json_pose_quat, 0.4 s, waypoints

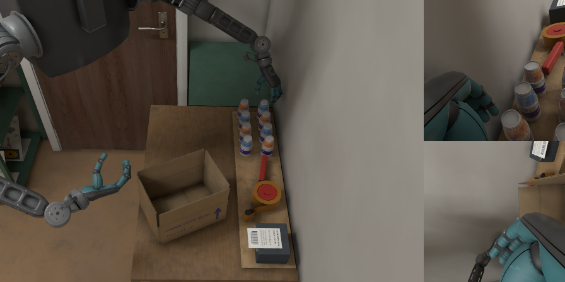R 299 -134 384, -41 79 45, 65 60 -47, 53, tips 15 13 124, 21 81 126, 4 81 125, -12 81 122. L 317 624 157, -2 -20 -98, -100 5 1, 55, tips 15 -12 124, 21 -82 125, 4 -82 125, -12 -83 121. Base. Camera 1010 -547 1398, -42 50 -76, 74 68 5
{"right": {"position": [0.299, -0.134, 0.384], "rotation": [0.819, -0.384, -0.359, -0.229], "gripper": 0.053, "thumb": [0.015, 0.013, 0.124], "index": [0.021, 0.081, 0.126], "middle": [0.004, 0.081, 0.125], "ring": [-0.012, 0.081, 0.122]}, "left": {"position": [0.317, 0.624, 0.157], "rotation": [0.075, 0.686, -0.721, 0.065], "gripper": 0.055, "thumb": [0.015, -0.012, 0.124], "index": [0.021, -0.082, 0.125], "middle": [0.004, -0.082, 0.125], "ring": [-0.012, -0.083, 0.121]}, "base": [0.000, 0.000, 0.000]}

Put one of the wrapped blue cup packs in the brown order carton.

{"right": {"index": [0.021, 0.080, 0.125], "middle": [0.004, 0.080, 0.125], "ring": [-0.012, 0.082, 0.122]}, "left": {"position": [0.309, 0.648, 0.144], "rotation": [0.029, 0.674, -0.738, 0.025], "gripper": 0.056, "thumb": [0.015, -0.011, 0.124], "index": [0.021, -0.083, 0.125]}}
